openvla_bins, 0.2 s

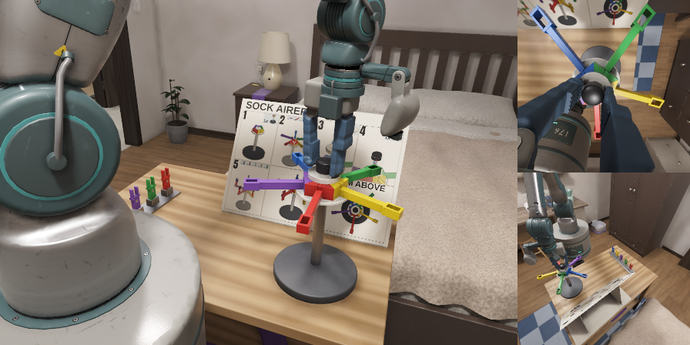R 132 -10 682, -2 90 44, 78 29 -55, 34. Camera 543, 1 -90 -44

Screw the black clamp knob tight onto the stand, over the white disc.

128 128 128 128 128 128 135
